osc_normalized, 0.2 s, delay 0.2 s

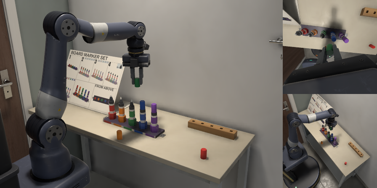R 491 -88 234, 0 -1 -100, 39 -92 0, 22. Base. Camera -559 -887 693, 75 55 -37, 59 -81 -3

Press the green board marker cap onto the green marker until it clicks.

[0.014, 0.074, -0.176, 0.000, 0.000, 0.000, 0.99, 0.000, 0.000, 0.000]
